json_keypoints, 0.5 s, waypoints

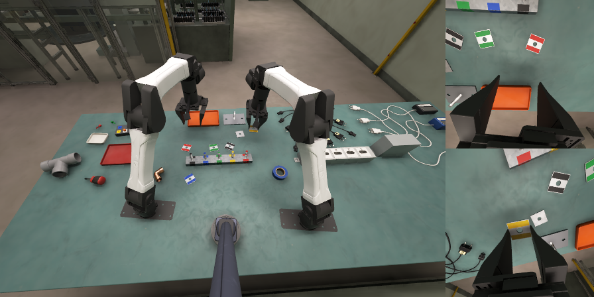R 430 -106 888, 4 4 -100, 0 100 4, 39. L 419 178 909, -4 1 -100, 5 100 1, 75. Camera -88 5 1435, 58 4 -81, 6 -100 0
{"right": {"points": [425.3, -111.0, 1007.9, 429.9, -135.4, 886.8, 430.2, -76.3, 889.4]}, "left": {"points": [423.6, 176.7, 1029.1, 421.7, 225.1, 909.4, 416.8, 130.2, 908.8]}}

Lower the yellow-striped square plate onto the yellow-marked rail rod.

{"right": {"points": [327.7, -36.5, 1013.0, 332.3, -56.6, 892.3, 327.8, -7.8, 893.9]}}
